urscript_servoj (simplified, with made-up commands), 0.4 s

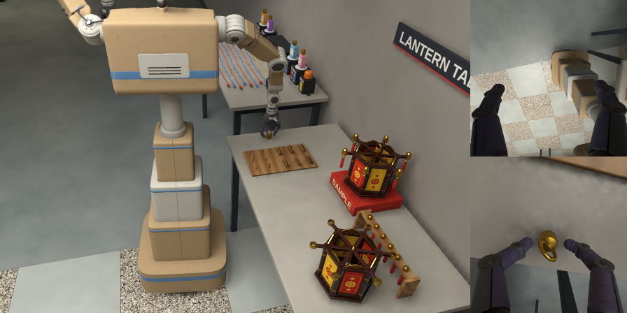R joints 31 51 -95 53 -27 0 -14, 219 -506 26, 0 1 -100, -31 95 1, 45, tips 0 -31 146, 0 30 147. L joints 132 38 -112 112 -84 32 -111, 352 280 544, 0 0 -100, 0 -100 0, 126, tips 0 75 146, 0 -74 147. Torso joints 734. Base. Camera -1503 -155 1231, 78 -7 -62, -8 -100 2
right: servoj([0.5470, 0.8867, -1.6629, 0.9294, -0.4737, -0.0014, -0.2494])
right: rq_move(164)
right: set_thumb([0.000, -0.031, 0.146])
right: set_index([0.000, 0.030, 0.147])
left: servoj([2.3040, 0.6640, -1.9473, 1.9479, -1.4628, 0.5578, -1.9359])
left: rq_move(0)
left: set_thumb([0.000, 0.075, 0.146])
left: set_index([0.000, -0.074, 0.147])
set_torso([0.734])
set_base([0.000, 0.000, 0.0000])

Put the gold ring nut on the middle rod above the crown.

right: servoj([0.5385, 0.8648, -1.6642, 0.8926, -0.4627, 0.0078, -0.2531])
right: set_index([0.000, 0.031, 0.147])
set_base([0.000, 0.000, 0.0005])
